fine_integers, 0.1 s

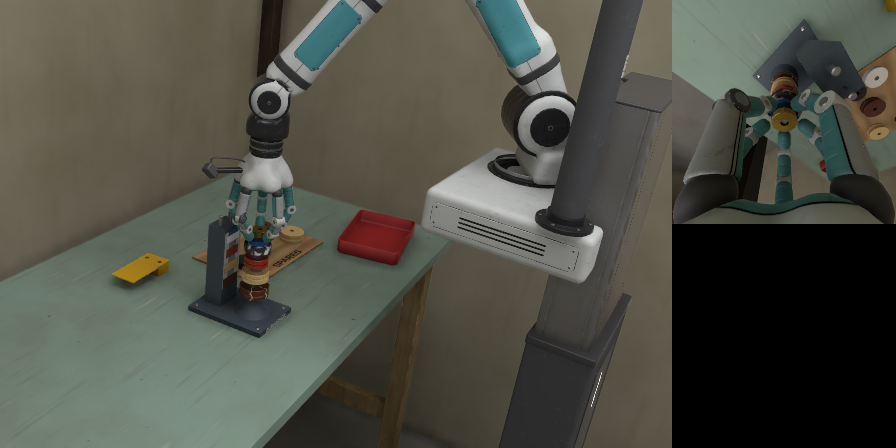R 457 262 189, 0 0 -100, -4 -100 0, 38, tips 0 -27 146, 26 -8 147, 16 22 147, -15 22 146, -26 -8 146. Camera -269 1315 789, 43 -80 -41, -85 -52 12
45748,26159,18866,-31396,684,33,3752,0,-2719,14650,2590,-850,14714,1552,2153,14652,-1536,2166,14640,-2552,-794,14634

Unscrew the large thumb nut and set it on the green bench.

45779,26181,18866,-30436,7735,33,3798,0,-2729,14650,2545,-841,14728,1538,2146,14655,-1477,2114,14656,-2530,-787,14632
